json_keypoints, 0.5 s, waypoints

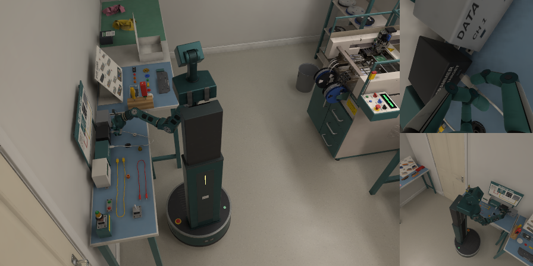R 395 493 902, 7 54 -84, -11 -83 -55, 27, tips 0 30 106, 15 9 136, -15 9 136. Base. Camera -1234 347 2606, 63 -19 -75, -30 -95 -1
{"arm": {"points": [385.8, 427.5, 1002.5, 397.1, 512.1, 915.0, 392.1, 473.4, 889.4], "thumb": [0.0, 29.7, 106.3], "index": [15.1, 8.7, 136.4], "middle": [-15.4, 8.9, 136.2]}, "base": [0.0, 0.0, 0.000]}

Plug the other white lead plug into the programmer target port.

{"arm": {"points": [388.5, 439.1, 1003.4, 399.7, 522.0, 914.6, 394.5, 485.6, 890.8], "thumb": [0.0, 30.0, 106.8], "index": [-13.4, -7.8, 105.9], "middle": [13.1, -7.6, 105.8]}}
